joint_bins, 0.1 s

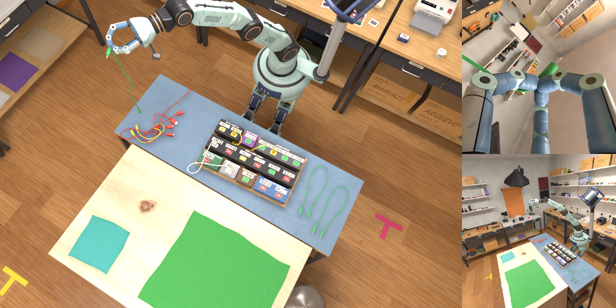R joints 31 26 25 6 37 -15, 656 -341 713, 88 -46 -10, 21 18 96, 0, tips 0 -8 134, 5 3 131, -7 7 135. Torso joints 255. Base. Camera 1095 351 1626, -34 -18 -92, -52 85 2

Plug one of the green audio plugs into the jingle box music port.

128 128 128 128 128 128 26 128 128 128 128 128 128 128 128 128 128 128 128 128
